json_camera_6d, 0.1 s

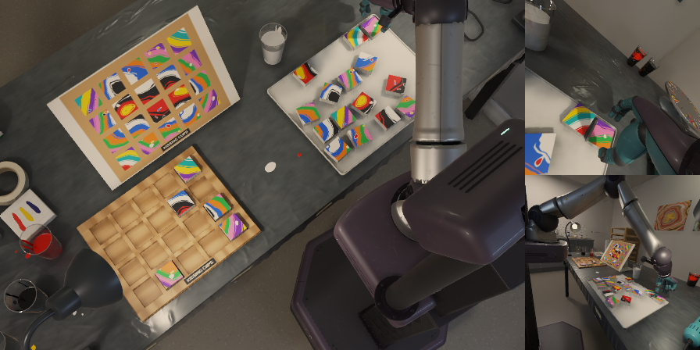R 313 -432 1632, 1 33 94, -62 -74 26, 57, tips 15 11 125, 24 83 126, 6 83 125, -10 40 66, -22 39 60. Base. Camera 1448, 0 -34 -94
{"arm": {"position": [0.313, -0.432, 1.632], "rotation": [-0.784, 0.586, -0.202, -0.620, -0.739, 0.265], "gripper": 0.057, "thumb": [0.015, 0.011, 0.125], "index": [0.024, 0.083, 0.126], "middle": [0.006, 0.083, 0.125], "ring": [-0.010, 0.040, 0.066], "little": [-0.022, 0.039, 0.060]}, "base": [0.000, 0.000, 0.000]}

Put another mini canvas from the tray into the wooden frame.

{"arm": {"position": [0.313, -0.428, 1.643], "rotation": [-0.784, 0.586, -0.203, -0.620, -0.738, 0.265], "gripper": 0.058, "thumb": [0.015, 0.010, 0.125], "index": [0.024, 0.083, 0.126], "middle": [0.006, 0.083, 0.125], "ring": [-0.010, 0.040, 0.066], "little": [-0.021, 0.040, 0.060]}, "base": [0.000, 0.000, 0.000]}
